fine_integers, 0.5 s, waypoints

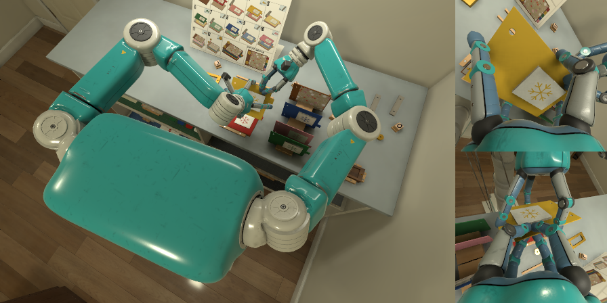R 445 -116 206, -61 51 -60, 77 57 -30, 4, tips 0 -8 123, 8 0 123, 0 9 124, -9 0 123. L 415 -70 176, 70 -7 -71, 71 -5 70, 93, tips 0 56 123, 85 0 117, 0 -51 123, -83 0 119. Base. Camera -6 -209 845, 30 18 -94, 38 -92 -6
44542,-11615,20628,-11440,-19084,-1658,378,0,-797,12329,815,0,12314,0,921,12356,-905,0,12350,41543,-7049,17587,18199,16807,6715,9349,0,5578,12290,8544,0,11713,0,-5111,12280,-8332,0,11855,0,0,0

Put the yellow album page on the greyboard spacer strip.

44570,-11608,20639,-11443,-19091,-1676,2498,0,-2000,12341,1757,0,12304,0,1870,12351,-1746,0,12340,41495,-7085,17591,18218,16791,6695,7829,0,4811,12306,8636,0,11615,0,-4497,12305,-8365,0,11762,-1,-1,1
